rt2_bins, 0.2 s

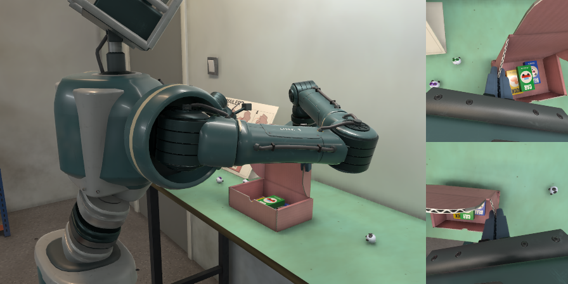R 518 -94 170, 17 5 -98, 30 -96 0, 2. L 510 128 152, 54 -20 -82, -34 -94 0, 2. Base. Camera -277 -779 504, 56 79 -25, 82 -58 -1

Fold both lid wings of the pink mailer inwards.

0 127 132 128 126 128 99 248 127 124 127 128 127 157 248 128 128 128
